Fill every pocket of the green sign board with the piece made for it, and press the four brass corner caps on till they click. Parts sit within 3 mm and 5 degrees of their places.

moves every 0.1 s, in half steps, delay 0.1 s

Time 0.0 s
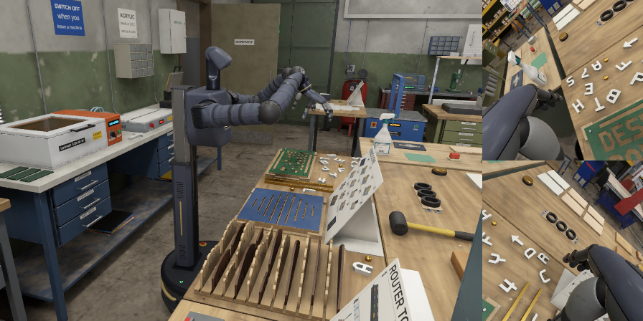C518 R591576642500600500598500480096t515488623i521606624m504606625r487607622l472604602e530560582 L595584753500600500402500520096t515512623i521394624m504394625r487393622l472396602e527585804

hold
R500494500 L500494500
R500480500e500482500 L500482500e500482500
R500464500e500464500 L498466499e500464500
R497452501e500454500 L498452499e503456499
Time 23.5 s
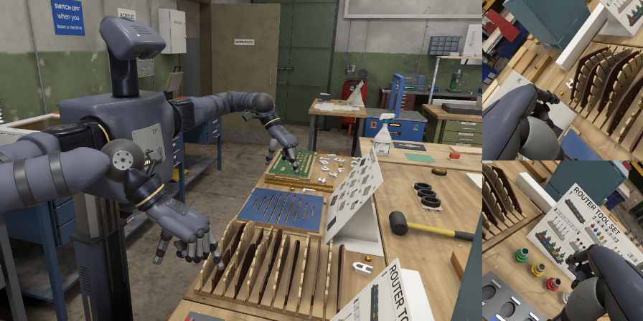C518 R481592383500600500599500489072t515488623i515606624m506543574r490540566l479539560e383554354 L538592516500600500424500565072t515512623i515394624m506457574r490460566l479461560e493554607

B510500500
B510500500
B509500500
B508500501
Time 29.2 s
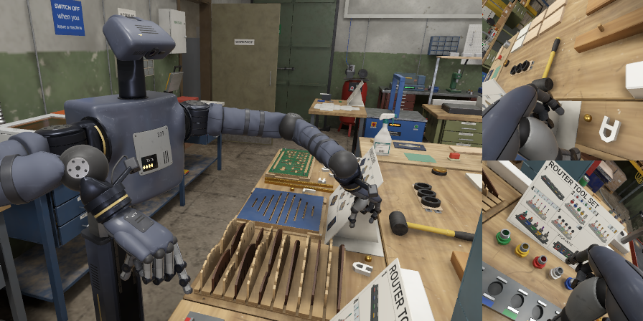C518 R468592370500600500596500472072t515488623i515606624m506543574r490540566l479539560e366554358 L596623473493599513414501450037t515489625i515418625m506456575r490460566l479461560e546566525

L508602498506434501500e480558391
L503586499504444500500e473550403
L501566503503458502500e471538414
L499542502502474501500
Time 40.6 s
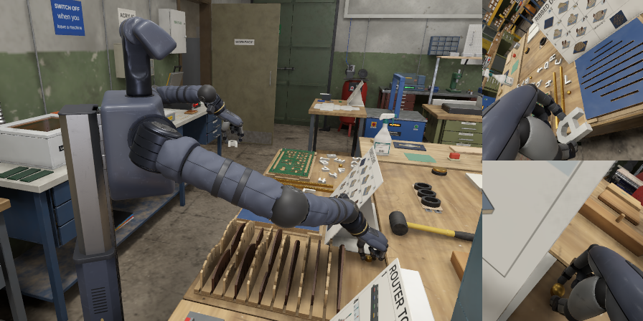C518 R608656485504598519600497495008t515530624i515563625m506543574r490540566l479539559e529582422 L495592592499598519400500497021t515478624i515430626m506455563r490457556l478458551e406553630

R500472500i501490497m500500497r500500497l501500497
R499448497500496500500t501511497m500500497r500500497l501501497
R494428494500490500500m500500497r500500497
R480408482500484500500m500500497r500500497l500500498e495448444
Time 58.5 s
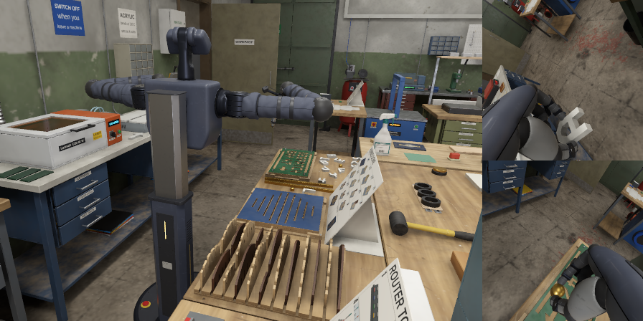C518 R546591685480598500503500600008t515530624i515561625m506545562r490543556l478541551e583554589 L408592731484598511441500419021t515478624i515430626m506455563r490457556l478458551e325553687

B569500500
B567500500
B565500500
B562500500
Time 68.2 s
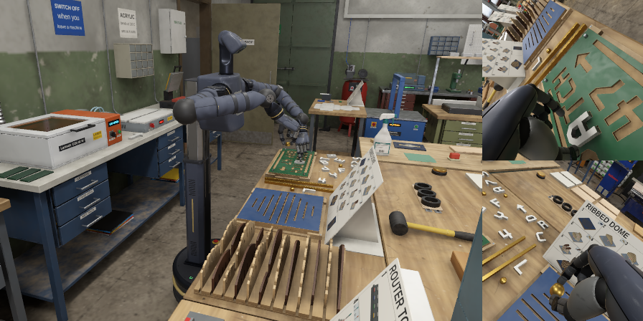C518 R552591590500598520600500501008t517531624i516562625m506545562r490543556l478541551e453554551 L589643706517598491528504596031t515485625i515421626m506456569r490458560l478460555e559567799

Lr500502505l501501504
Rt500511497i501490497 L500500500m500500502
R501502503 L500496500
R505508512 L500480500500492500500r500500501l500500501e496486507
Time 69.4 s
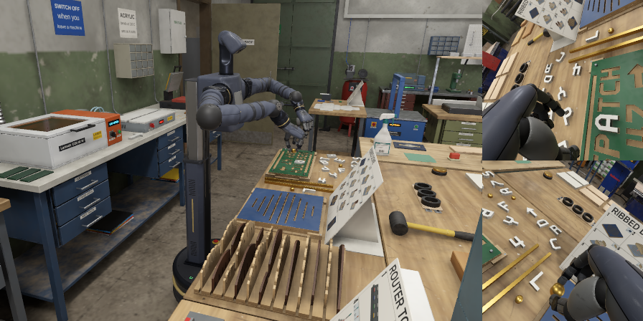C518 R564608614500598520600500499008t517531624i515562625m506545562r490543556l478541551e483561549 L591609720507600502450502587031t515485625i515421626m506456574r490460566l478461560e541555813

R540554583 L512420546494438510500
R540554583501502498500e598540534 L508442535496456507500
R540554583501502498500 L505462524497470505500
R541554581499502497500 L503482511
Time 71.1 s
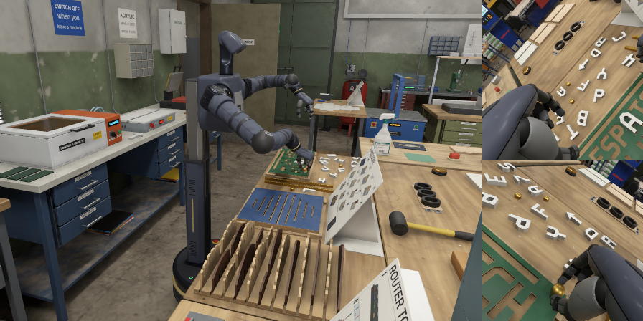C518 R586645659504598520600497496008t515531624i515562625m506545562r490543556l478541551e525589578 L594592730500600500417500556031t515485625i515421626m506456574r490460566l478461560e537554815

R496512500
R498512499
R500512500
R500512500
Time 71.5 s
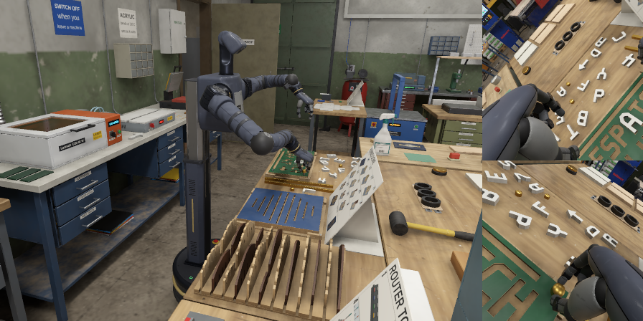C518 R585647659504598520600497496008t515531624i515562625m506545562r490543556l478541551e524590578 L594592730500600500417500556031t515485625i515421626m506456574r490460566l478461560e537554815

R500512500
R500510500
hold
hold
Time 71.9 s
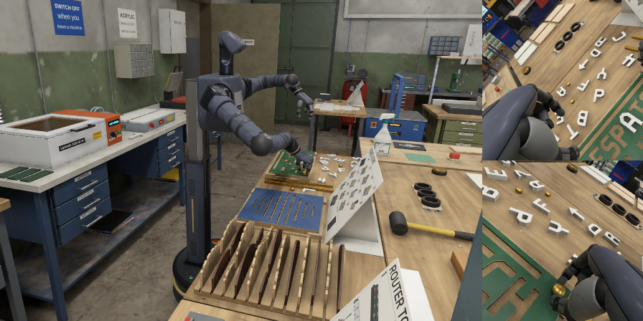C518 R585650659504598520600497496008t515531624i515562625m506545562r490543556l478541551e524592578 L594592730500600500417500556031t515485625i515421626m506456574r490460566l478461560e537554815

hold
R500500500t501505499i501495499
R500502500t501500500i500499500
Rt500499500i500501500
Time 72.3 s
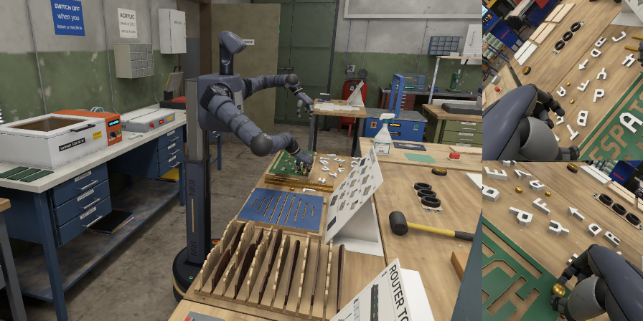C518 R586650659504598520600497496008t515531624i516563625m506545562r490543556l478541551e524592578 L594592730500600500417500556031t515485625i515421626m506456574r490460566l478461560e537554815

R498496499t500497500i500503500
R498488499t500496500i500504500
R500480500t500496500e506486497
R500476500t500497500i500503500m500499503r500499502l500499501e506484497
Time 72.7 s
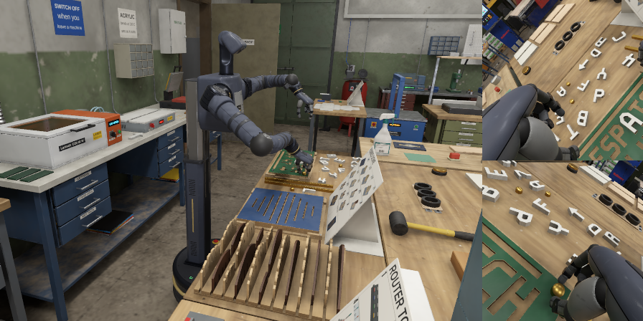C518 R585648659504598520600497496014t515527624i515566625m506545562r490543556l478541551e524590578 L594592730500600500417500556031t515485625i515421626m506456574r490460566l478461560e537554815

R500476500t500498500m500498507r500500504l501497503e505486496
R500484500i500502500m500498507r500499504l500498505
Rt500499500m500499507r500498506
Rm500500502r500498505l500500502
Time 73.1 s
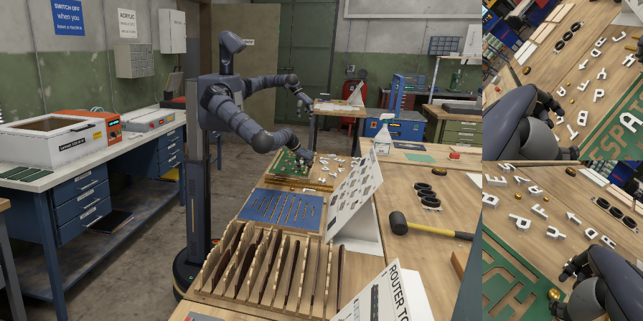C518 R585644659504598520600497496016t515525624i515569625m506543569r490542560l478539555e525588577 L594592730500600500417500556031t515485625i515421626m506456574r490460566l478461560e537554815

Rm500500502r500499504l501500502
R503500499m500500502
R520502498r500500502l500500502
R534506497m500501502l500500502
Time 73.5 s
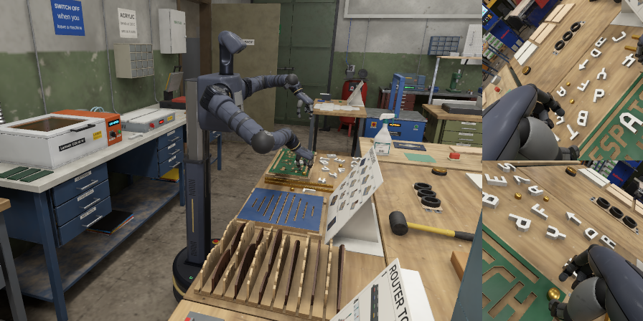C518 R586644659504598520600497496017t515524624i515570625m507543573r490540565l479539557e525588578 L594592730500600500417500556031t515485625i515421626m506456574r490460566l478461560e537554815

R529508498
R516508500
R507512500l500500501
R500516500
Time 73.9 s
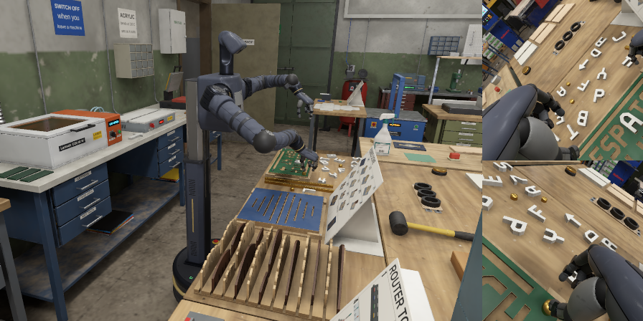C518 R592646659504598520600497496017t515524624i515570625m507544574r490540566l479539559e527589579 L594592730500600500417500556031t515485625i515421626m506456574r490460566l478461560e537553815

R498522499
R498526499t501499501
R498526499
R500524500
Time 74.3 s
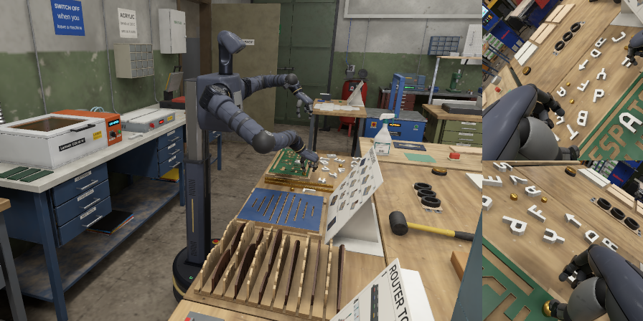C518 R591646659504598520600497496017t515525624i515570625m507544574r490540566l478539560e526589579 L593591730500600500417501556031t515485625i515421626m506456574r490460566l478461560e537553815

R500510500t501498501
R496496500e500494496
R481492501t501497501e493496492
R467496502e488502489
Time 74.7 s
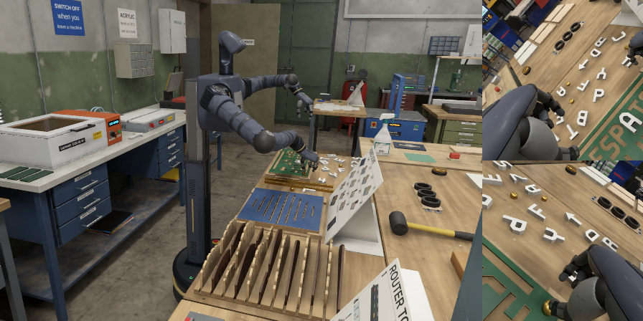C518 R591646659503598520600498496018t515524625i515570625m507544574r490540566l478539560e526588579 L594592730500600500417500556031t515485625i515421626m506456574r490460566l478461560e537554815

R469508501t499500500
R484518500
R496520500
R500516500
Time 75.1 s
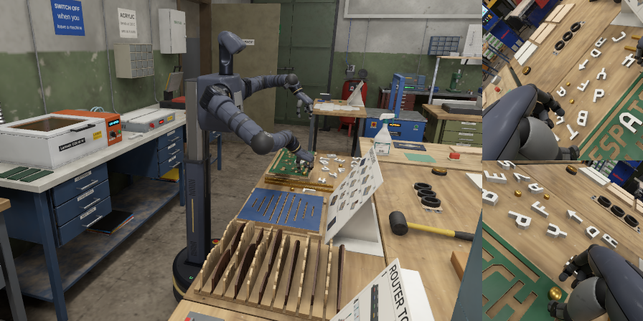C518 R586648659504598520600497496019t515523625i515570625m507544574r490540566l478539560e524591578 L593591730500600500417500556031t515485625i515421626m506456574r490460566l478461560e537554815

R500510500t500501500
hold
hold
hold
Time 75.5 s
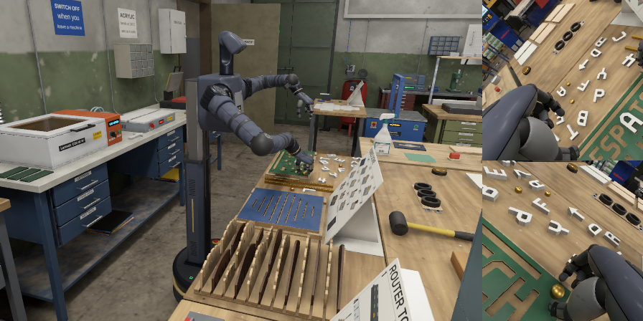C518 R586650659504598520600497496018t515524625i515570625m507544574r490540566l478539560e524591578 L594592730500600500417500556031t515485625i515421626m506456574r490460566l478461560e537554815

Rt500505500i499496500
R500502500t500506500
Rt500506500i500495500
Rt500506500i501495500
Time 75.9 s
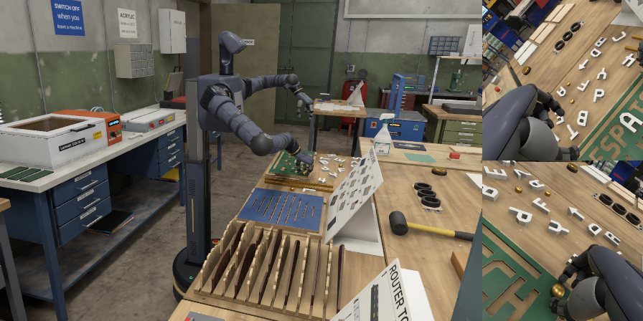C518 R586650659504598520600497496011t515528625i515566625m507544574r490540566l478539560e524591578 L594592730500600500417500556031t515485625i515421626m506456574r490460566l478461560e537554815

Rt500506499i501495500
Rt500502499i500495500
Rt500504499i500497499
Rt501509498i501494498m500500499r500500498l501500499
R500500500t501514496i502490496m500500497r500500497l501500497
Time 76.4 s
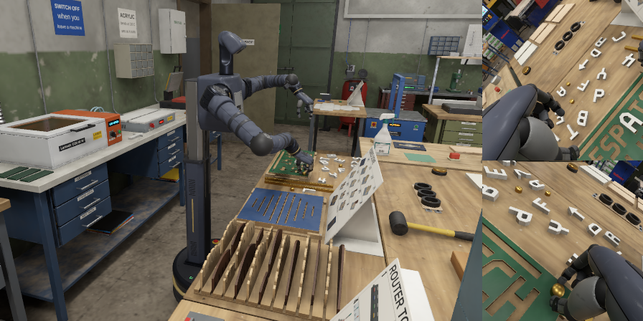C518 R586650659504598520600497496009t515530625i515562626m507544574r490540566l478539560e524591578 L594592730500600500417500556031t515485625i515421626m506456574r490460566l478461560e537554815

R500498500t501514496r500500497
R502496501m500500497r500500497l501500497
R502494501i501489497m500500497r500500497
Rm500500497r500500497l501501498
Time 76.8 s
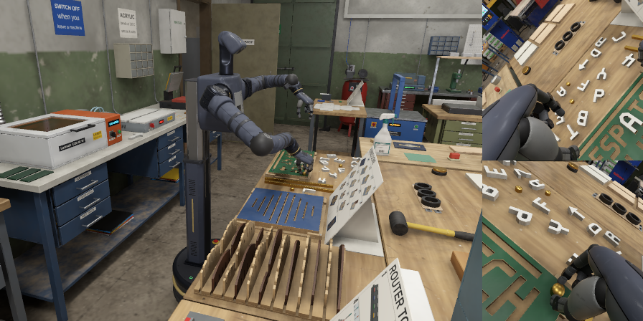C518 R586650659504598519600497496007t515531625i516562625m507544570r490540562l479539556e524591578 L594592730500600500417500556031t515485625i515421626m506456574r490460566l478461560e537554815

Rm500500497r500500497l500500498
hold
Rm500500497r500501497l500500498
Rt501510498i501492498r500500498
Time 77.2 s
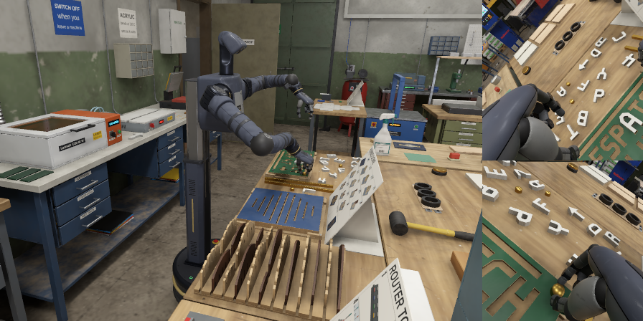C518 R586650659504598520600497496007t515531625i515562625m507544567r490540559l479539553e524591578 L594592730500600500417500556031t515485625i515421626m506456574r490460566l478461560e537554815

Rt500503499i500497499m500500501r500500501l501500500
R500498500t500499500i500501500l500500501
Rt500498500i500502500
R498496499t500497500i500503500l500500501
R498486499t501496500i500504500
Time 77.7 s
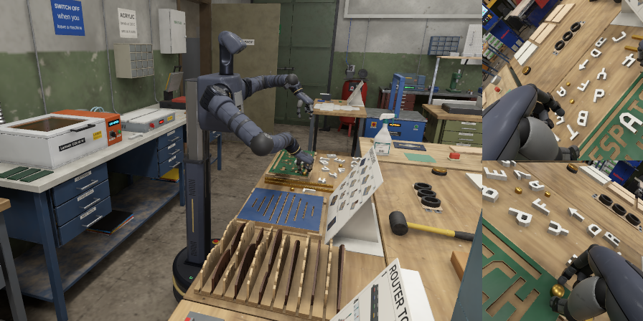C518 R586649659504598520600497496011t514528625i515564625m507544567r491540560l479539554e524591578 L594592730500600500417500556031t515485625i515421626m506456574r490460566l478461560e537554815

R498478499t501494500i500506500m500500502r500500502l500500502
R500470500t500496500m500499504r500500504l500500503
R501468498m499499505r500500504l500500503
R498478499r499501503l500500503
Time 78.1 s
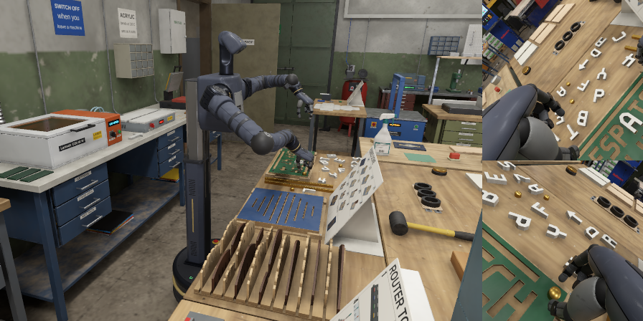C518 R586644659504598520600497496019t515523625i515570625m507543571r491540563l479539556e525588577 L594592730500600500417500556031t515485625i515421626m506456574r490460566l478461560e537554815

Rm500500502r500500502
R500500500m500501502r500500502l500500502
hold
R499500497t500497500i499503500e501492498
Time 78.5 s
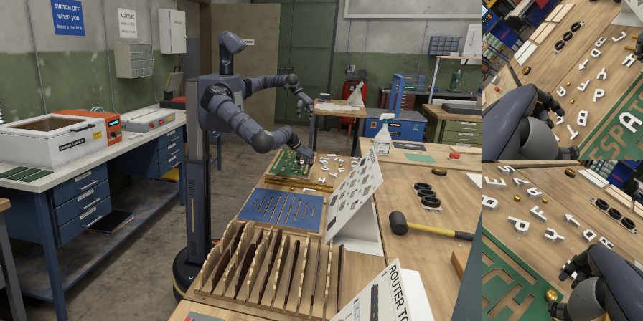C518 R586642659504598520600497496019t515523625i515570625m506543574r490540566l478539559e525588577 L594592730500600500417500556031t515485625i515421626m506456574r490460566l478461560e537554815

R492500486498498499500t500496500i499504500
R483498469496492500500i500504500
R472498452493488500500i500502500
R465498436491484499500
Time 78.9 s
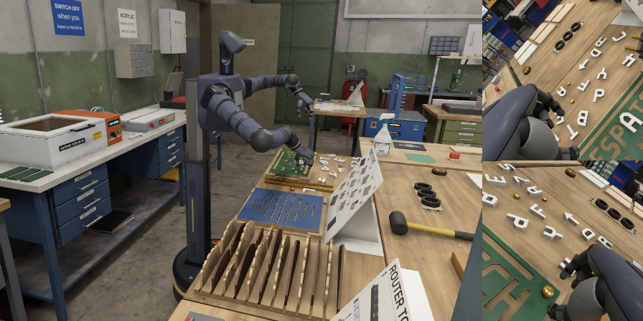C518 R583642654503598517600497500025t515519625i515575626m506544574r490540566l478539560e521585572 L594592730500600500417500556031t515485625i515421626m506456574r490460566l478461560e537553815

R459498428489482498500e445464443
R457498422489480498500
R457500422489480498500
R456504424489480498500
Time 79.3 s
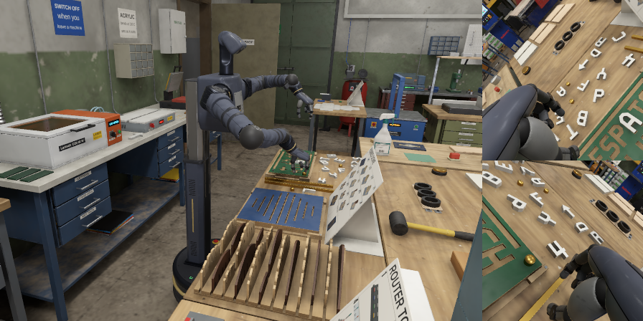C518 R574642638503599510599496514026t515519625i515575626m506544574r490540566l478539560e507577560 L594592730500600499417500556031t515485625i515421626m506456574r490460566l478461560e537554815

R459512430489482498500
R467520442491484499500
R478528462494488499500
R489530480496492500500e489494496
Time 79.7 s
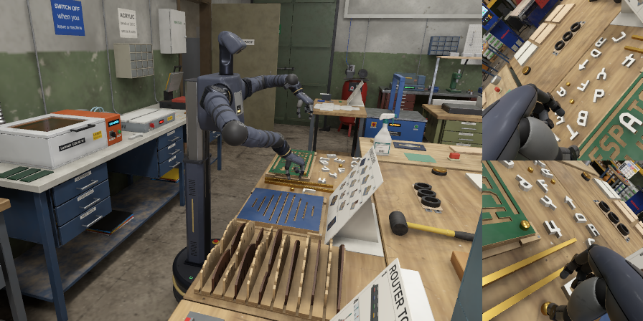C518 R566645624503600503596496527026t515519625i515575626m506544574r490540566l478539560e494574554 L593592729500600500417500556031t515485625i515421626m506456574r490460566l478461560e537554815

R496518491e498496499
R501504498498498499500
hold
hold
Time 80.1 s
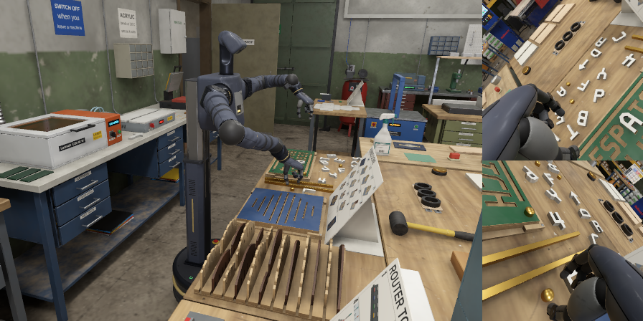C518 R566648622504600501595496530026t515519625i515575626m506544574r490540566l478539560e494573554 L594592730500600500417500556031t515485625i515421626m506456574r490460566l478461560e537553815

R501514498t500506500i500495500
R501528498t500507500i500494500
R500530500t500507500i500494500
R500524500t500506500i500494500
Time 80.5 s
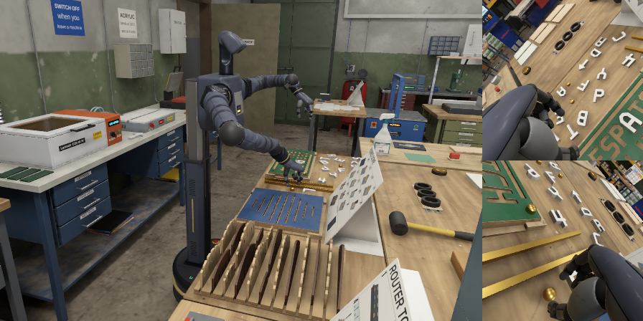C518 R566652622504600501595496530018t515525625i515570626m506544574r490540566l478539560e494576554 L594592730500600500417500556031t515485625i515421626m506456574r490460566l478461560e537553815

R500518500t500506500i500494500
R499514502t500505500i500494500
R500510500t500506500i500494500
Rt500502499i500498499
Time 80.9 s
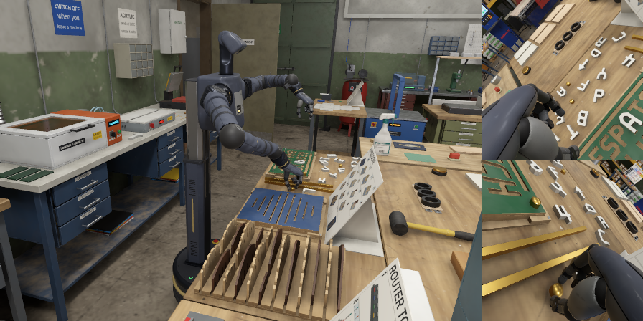C518 R566656622504600501595496530009t515530625i515564626m506544574r490540566l478539560e495578555 L594592730500600500417500556031t515485625i515421626m506456574r490460566l478461560e537553815

R499502497499502502500t501507498i501494498m500500499r500500499l501500499
Rt501511497i502490497m500500497r500500497l501500497
R500502500500500500500t501512496i502488496
Rm500500497r500500497l501500497
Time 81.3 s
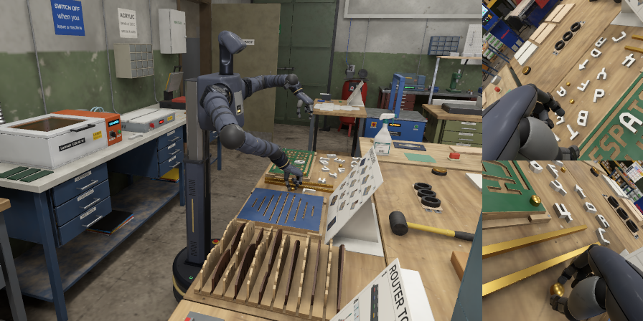C518 R566656622503600501596497529007t515532625i516563625m506544573r490540564l479539558e495578555 L594592730500600500417500556031t515485625i515421626m506456574r490460566l478461560e537553815

Rt501512496m500500497r500500497l501500498
R500500500m500500497l500500498
R500492500m500500497r500500497l500500498
R500480500
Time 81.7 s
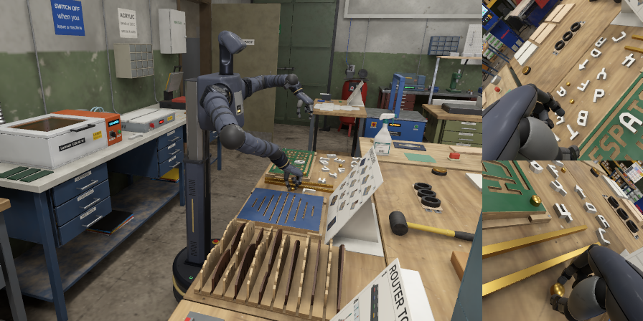C518 R566656622503600501596496529007t515532624i516563625m506544569r491540561l479539555e495578555 L594592730500600500417500556031t515485625i515421626m506456574r490460566l478461560e537553815

R501460503m500500497r500500497l500501498
R496446511
R485442538m500500497r499501498l500501498e514480499
R475448564
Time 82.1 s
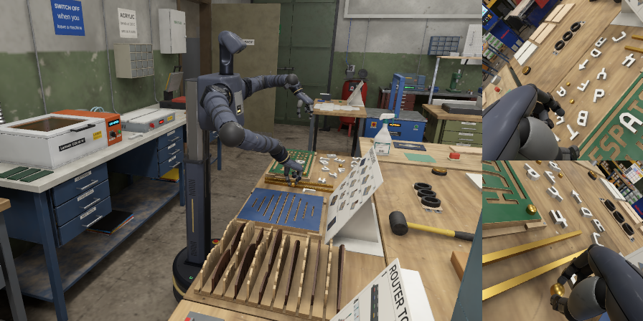C518 R565647624504600501596496529007t515532624i516563625m506544566r491540558l479540552e495574554 L594592729500600500417500556031t515485625i515421626m506456574r490460566l478461560e537554815

R469466582m500500497l500501499
R466486591m500501498r500501499
R465496593
R465500593e568546551
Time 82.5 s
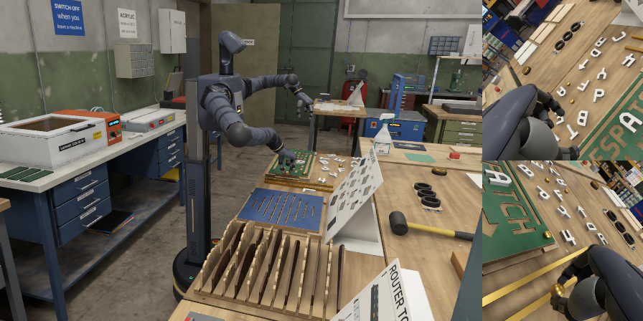C518 R558641642504600501596496529007t515532624i516563625m506545563r490541557l478541551e506580560 L594592730500600500417500556031t515485625i515421626m506456574r490460566l478461560e537554815

R465502593r500502499e569548561
R465502593e566552570
R467506581e553550568
R474510566e539544560
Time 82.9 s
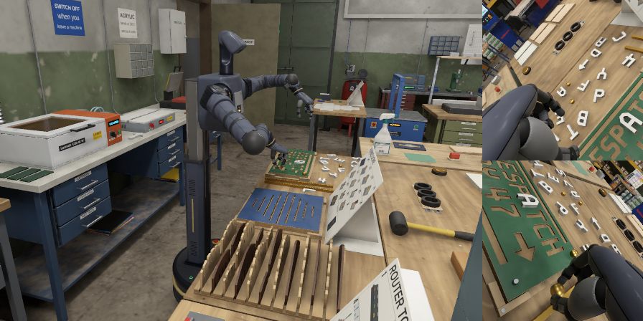C518 R550641662504600501596496529007t515532624i516563625m506545562r490543556l478541551e520591575 L594592730500600500417500556031t515485625i515421626m506456574r490460566l478461560e537553815

R481516545e523532543
R488518525
R494512510
hold
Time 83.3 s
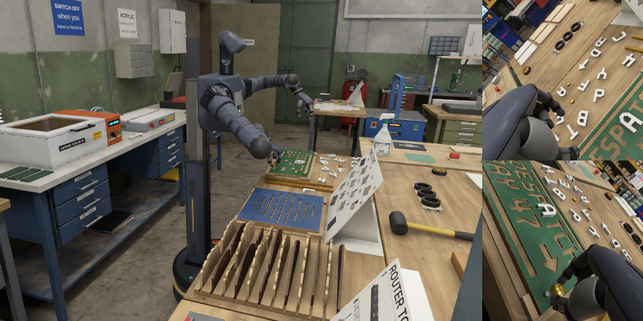C518 R547644671504600501596496529007t515532624i516563625m506545562r490543556l478541551e523596581 L594592730500600500417500556031t515485625i515421626m506456574r490460566l478461560e537553815

hold
hold
R499502502
R496508502
R497512501
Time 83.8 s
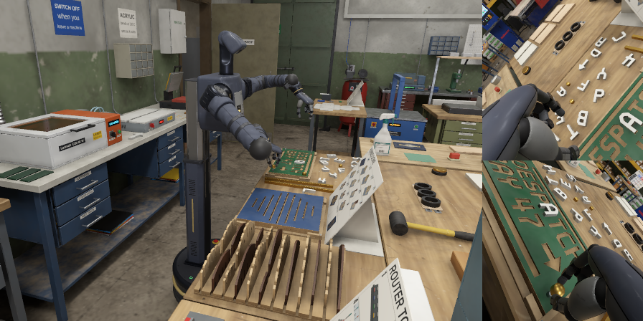C518 R546645671503600501596496529007t515532624i516563625m506545562r490543556l478541551e523597582 L594592730500600500417500556031t515485625i515421626m506456574r490460566l478461560e537553815

R500512500
R500514500
R500514500
R500512500
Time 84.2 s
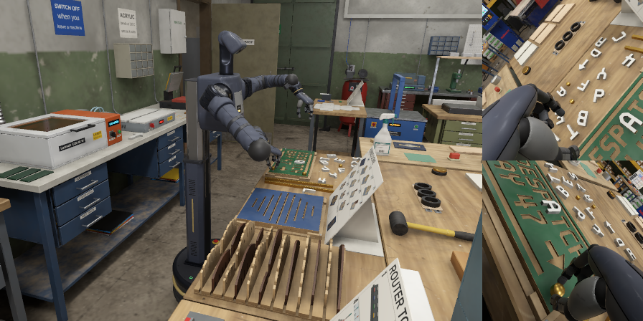C518 R546648671504600501596496529007t515532624i516563625m506545562r490543556l478541551e522598582 L594592730500600500417500556031t515485625i515421626m506456574r490460566l478461560e537553815

R498508499
hold
R500502500
hold
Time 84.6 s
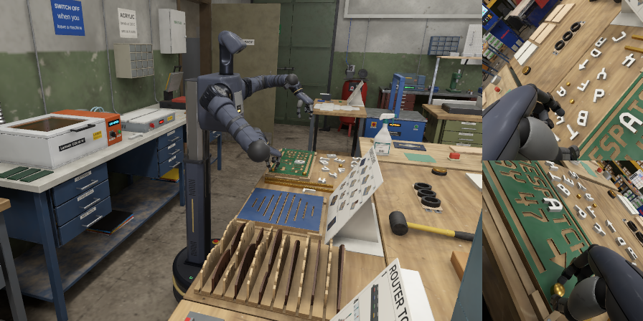C518 R546650671503600501596496529007t515532624i516562625m506545562r490543556l478541551e521599582 L594592730500600500417500556031t515485625i515421626m506456574r490460566l478461560e537553815

hold
R500500500t502509498i501491498
Rt500503499i500497499
Rt500499500i500501500
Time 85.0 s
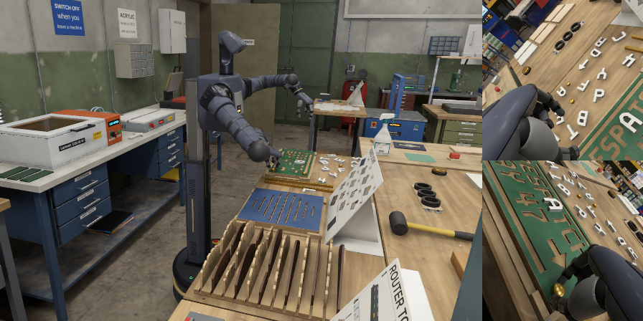C518 R546650671504600501596496529008t515531624i515563625m506545562r490543556l478541551e521599582 L594592730500600500417500556031t515485625i515421626m506456574r490460566l478461560e537553815

R500498500t500498500i500502500
R500490500t500497500i500503500
R500480500t500496500i500504500
R498474499t500495500i500504500m500499505r500498504l500500503
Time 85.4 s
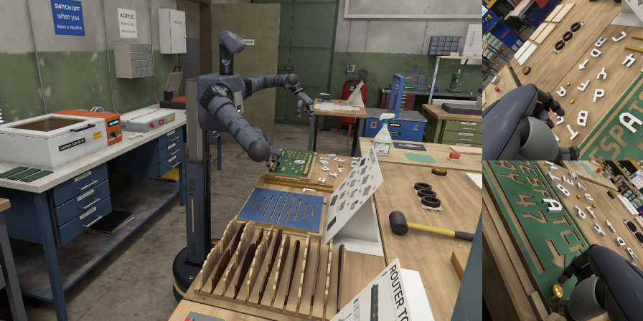C518 R546648671504600501596496529013t515528624i515566625m506545563r490543556l478541551e522598581 L594592730500600500417500556031t515485625i515421626m506456574r490460566l478461560e537553815

R498474499m500498507l500499503
R500484500m500498507r500498507l501498506
Rm500500503r500500504
Rm500500502r500500504l500500503
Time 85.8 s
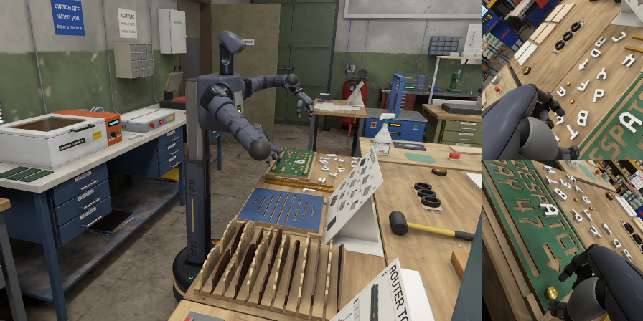C518 R546644671503600501596496529017t515524624i515569625m507543570r490541563l479539557e522597581 L594592730500600500417500556031t515485625i515421626m506456574r490460566l478461560e537553815

Rm500500502l500500502
R502500501r500500502
R518504506m500500502e511492504
R533506510m500500502r500499501l500500501
R530508508m500500502r500499501
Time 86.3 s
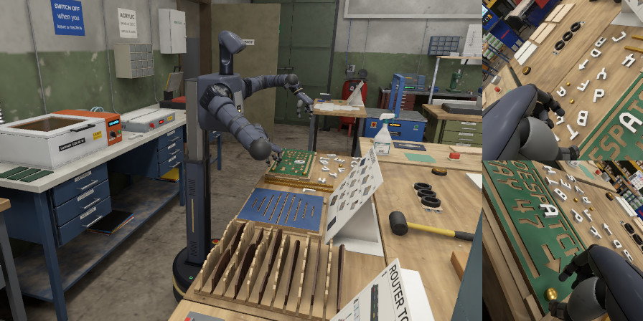C518 R549645672504600501596496529017t515524624i515569625m507543572r490541565l479539559e525596583 L593592730500600500417500556031t515485625i515421626m506456574r490460566l478461560e537553815

R517508503
R506512501
R500518500
R498520499
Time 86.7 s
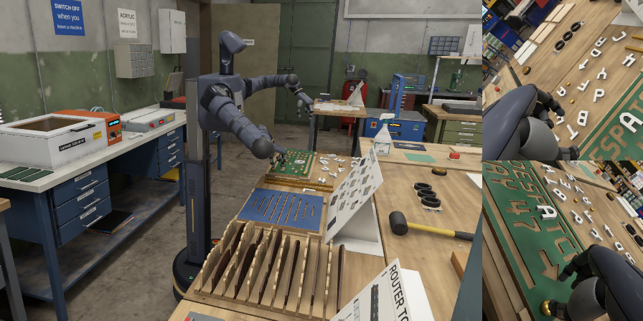C518 R552646673504600501595496530017t514524624i515569625m507543574r490540566l478539560e525596583 L594592730500600500417500556031t515485625i515421626m506456574r490460566l478461560e537553815

R501524498
R501526498t502499501
hold
R500510496t503499501
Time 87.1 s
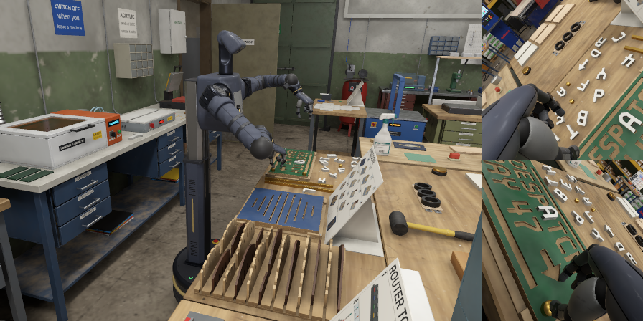C518 R552647673503600501595497530017t513524624i515569625m507543574r490540566l478539560e525597583 L593591730500600500417501556031t515485625i515421626m506456574r490460566l478461560e537553815

R498496496t504499501
R483492493t503498501e495498493 L503500499
R467496490e488500489
R471508490t499500500
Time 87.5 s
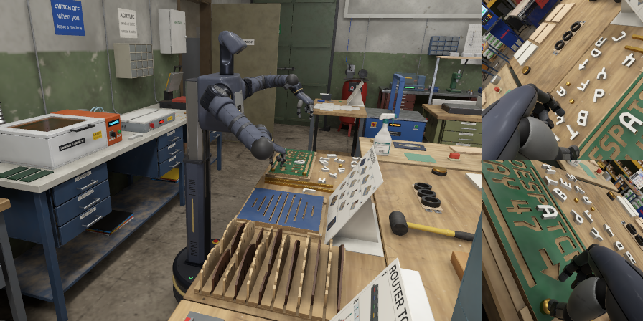C518 R550646672503600501596497529018t517523625i515569625m507543574r490540566l478539560e524597582 L594592730500600500417500556031t515485625i515421626m506456574r490460566l478461560e537553815

R482518494
R495520497
R502516501
R502510501
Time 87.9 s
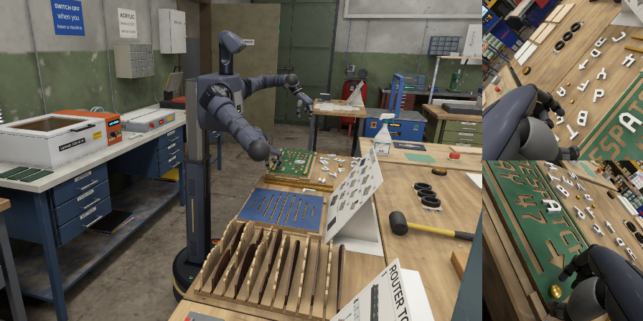C518 R547649671504600501596496529018t516523625i515569625m507543574r490540566l478539560e521598581 L594592729500600500417500556031t515485625i515421626m506456574r490460566l478461560e537553815

hold
hold
hold
Rt499505500i499497500
